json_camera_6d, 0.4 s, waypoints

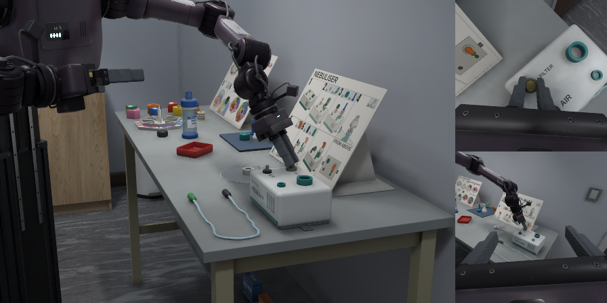R -192 -121 1029, 71 -13 69, 69 -8 -72, 110. L 152 20 1426, 46 89 -2, -49 24 -84, 17. Base. Camera 1312, -1 -96 -27
{"right": {"position": [-0.192, -0.121, 1.029], "rotation": [-0.150, -0.988, -0.032, 0.691, -0.082, -0.718], "gripper": 0.110}, "left": {"position": [0.152, 0.020, 1.426], "rotation": [0.738, -0.395, -0.547, -0.491, 0.242, -0.837], "gripper": 0.017}, "base": [0.000, 0.000, 0.000]}

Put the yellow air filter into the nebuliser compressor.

{"right": {"position": [-0.192, -0.122, 1.029], "rotation": [-0.150, -0.988, -0.030, 0.690, -0.083, -0.719], "gripper": 0.110}, "left": {"position": [0.151, 0.020, 1.426], "rotation": [0.738, -0.395, -0.547, -0.492, 0.241, -0.837], "gripper": 0.032}, "base": [0.000, 0.000, 0.000]}
